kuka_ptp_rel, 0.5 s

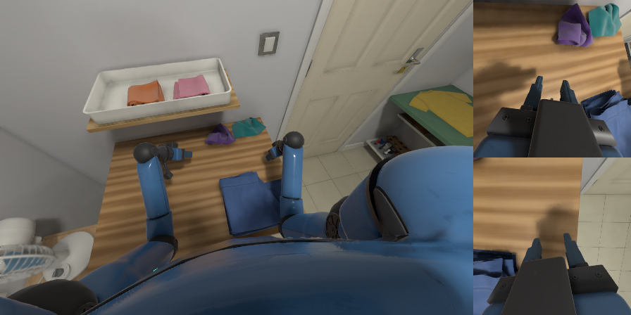R joints 19 4 117 10 -103 -25, 491 -316 819, 33 6 -94, 18 -98 0, 47. L joints -2 12 114 24 -96 -12, 569 108 886, 44 -42 -80, -44 -87 21, 38. Torso joints 592. Base. Camera 98 -18 1505, 53 -14 -84, -26 -97 0

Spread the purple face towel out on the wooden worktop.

L: PTP_REL {A1 -3.50, A2 8.36, A3 -17.43, A4 0.54, A5 5.34, A6 2.33}
